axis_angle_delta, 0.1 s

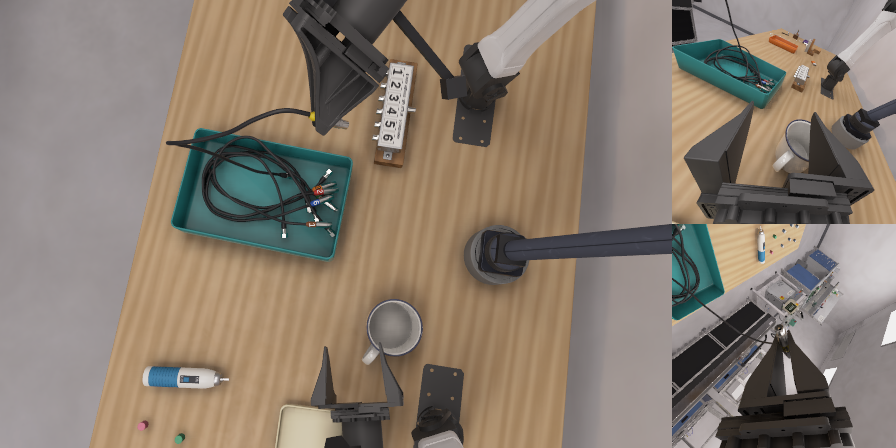R 301 -63 1154, 52 74 -42, -40 64 65, 10. L 224 189 946, 22 -96 -17, -96 -24 14, 75. Camera 256 123 1628, 3 -16 -99, -99 -16 -1

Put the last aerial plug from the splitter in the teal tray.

right position: -0.3 0.2 4.2; rotation: 0.77 -0.47 0.42 7.6; gripper: 0.0
left position: 0.0 0.0 0.0; rotation: -0.09 0.23 0.97 0.1
